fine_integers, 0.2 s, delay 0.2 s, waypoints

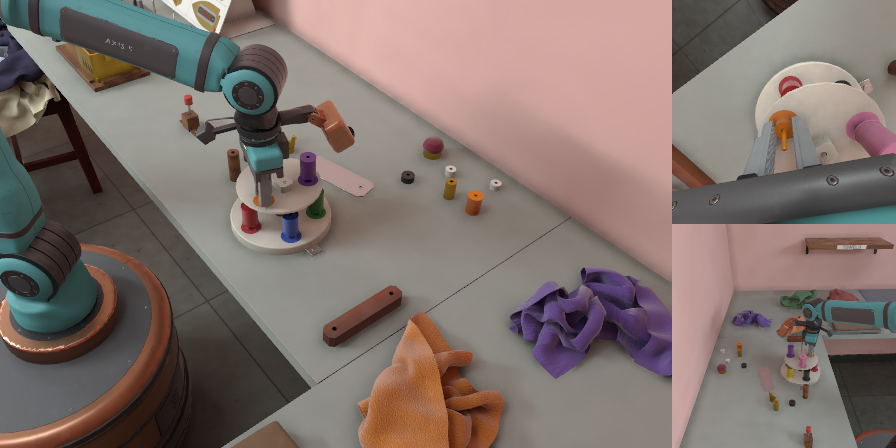R 418 -355 104, 0 0 -100, 27 96 -1, 19. Base. Camera 28 -1089 817, 44 58 -69, 82 -58 3
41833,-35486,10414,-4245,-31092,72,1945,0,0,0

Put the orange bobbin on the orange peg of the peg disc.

41832,-35488,10420,-4168,-31110,80,4245,-13,-79,-2
